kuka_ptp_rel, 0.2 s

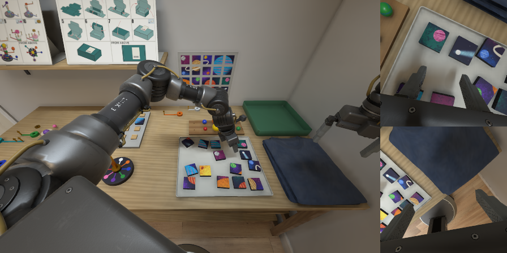R joints 125 20 -125 83 -72 34 149, 589 -232 271, 0 0 -100, 0 -100 0, 110. L joints 94 18 -113 87 -46 -3 -70, 621 70 64, 26 -31 -92, -76 -65 0, 60. Torso joints 708. Base. Head 29 43. Camera 123 40 610, 64 35 -68, 48 -88 0

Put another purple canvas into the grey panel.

R: PTP_REL {A1 0.05, A2 0.00, A3 0.06, A4 0.12, A5 -0.03, A6 -0.03, A7 0.11}
L: PTP_REL {A1 -1.86, A2 -6.15, A3 -1.61, A4 -15.06, A5 2.33, A6 9.58, A7 -10.39}
